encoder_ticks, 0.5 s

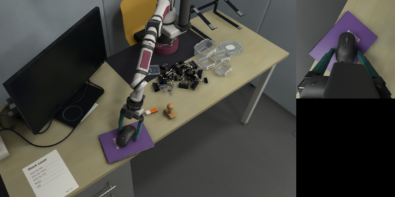R joints -40 77 36 -23 53 9, 527 405 31, 37 16 -91, 39 -92 0, 77. Camera 840 975 1037, -38 -52 -77, -80 60 0
1593,2921,2453,1782,2646,2145,77

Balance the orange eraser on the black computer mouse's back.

1591,2844,2556,1788,2614,2156,80
